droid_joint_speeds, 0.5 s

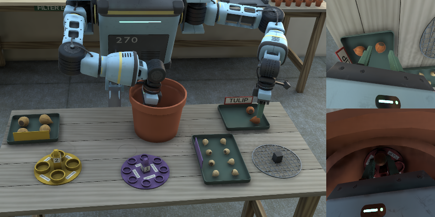R joints 110 8 -97 96 -99 94 -1, 427 0 832, 0 -18 -98, -100 -2 1, 33. L joints 105 83 -92 106 -96 76 -86, 419 486 826, 1 0 -100, 94 -34 1, 47. Torso joints 395. Base. Camera 1711 -147 1780, -81 14 -58, 13 99 5

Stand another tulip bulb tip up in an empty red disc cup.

[-0.07, -0.04, -0.06, -0.09, -0.06, -0.04, -0.02, 0.72, -0.14, -0.07, -0.06, -0.08, -0.07, -0.19, 0.01, 0.57, 0.000, 0.000, 0.000, 0.000]
